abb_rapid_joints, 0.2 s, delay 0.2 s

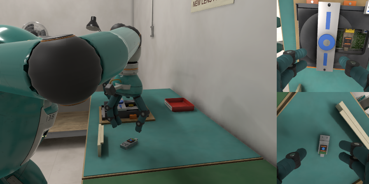R joints 96 73 -57 126 99 -95 -67, 399 -184 75, -2 1 -100, -80 59 2, 56, tips 0 -37 145, 12 36 147, -12 36 147. L joints 106 52 -61 121 -79 99 98, 380 72 93, -4 0 -100, 100 8 -4, 55, tips 0 37 145, 12 -35 147, -12 -36 147. Torso joints 406. Base. Camera 371 -767 324, 10 96 -26, 99 -10 0
T_ROB_R: MoveAbsJ [96.3,72.9,-57.1,126.4,99.0,-95.4,-67.0], vmax, fine, tool0;
T_ROB_R: g_MoveTo 56.0;
T_ROB_R: Set_thumb [0.0,-37.3,145.5];
T_ROB_R: Set_index [11.5,35.6,146.7];
T_ROB_R: Set_middle [-11.5,35.8,146.9];
T_ROB_L: MoveAbsJ [106.3,52.4,-60.8,121.0,-79.5,98.7,97.8], vmax, fine, tool0;
T_ROB_L: g_MoveTo 55.2;
T_ROB_L: Set_thumb [0.0,36.8,145.4];
T_ROB_L: Set_index [11.5,-35.5,146.8];
T_ROB_L: Set_middle [-11.5,-35.5,146.6];
Set_torso [405.6];
Set_base [0.0,0.0,0.0];

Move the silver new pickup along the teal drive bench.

T_ROB_R: MoveAbsJ [95.2,69.0,-59.3,124.2,95.4,-93.9,-56.0], vmax, fine, tool0;
T_ROB_R: g_MoveTo 55.8;
T_ROB_R: Set_thumb [0.0,-37.4,145.9];
T_ROB_R: Set_index [11.5,35.6,146.8];
T_ROB_R: Set_middle [-11.5,35.5,146.9];
T_ROB_L: MoveAbsJ [103.9,56.5,-60.3,122.3,-80.1,98.6,94.4], vmax, fine, tool0;
T_ROB_L: g_MoveTo 55.6;
T_ROB_L: Set_thumb [0.0,37.1,146.2];
T_ROB_L: Set_index [11.5,-35.8,146.8];
T_ROB_L: Set_middle [-11.5,-35.4,146.7];
Set_base [-0.1,0.0,0.0];
